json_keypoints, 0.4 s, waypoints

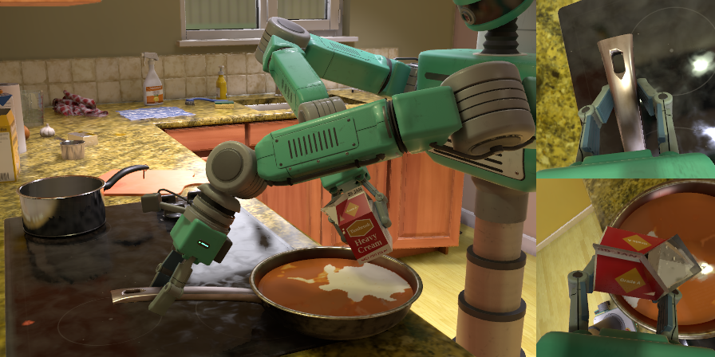R 438 158 119, 1 71 -70, 73 -48 -48, 55. L 778 158 62, 57 -4 -82, -7 -100 0, 28. Base. Camera 939 950 455, -37 -89 -26, -92 39 -1
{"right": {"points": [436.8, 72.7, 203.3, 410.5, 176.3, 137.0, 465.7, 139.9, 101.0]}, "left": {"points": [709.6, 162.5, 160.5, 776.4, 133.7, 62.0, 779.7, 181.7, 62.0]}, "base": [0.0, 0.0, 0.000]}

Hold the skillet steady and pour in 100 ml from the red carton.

{"right": {"points": [417.6, 30.4, 239.3, 417.4, 120.6, 152.2, 474.3, 77.7, 137.9]}, "left": {"points": [709.5, 162.9, 159.7, 776.5, 139.0, 61.2, 779.3, 176.8, 61.2]}, "base": [0.0, 0.1, 0.000]}
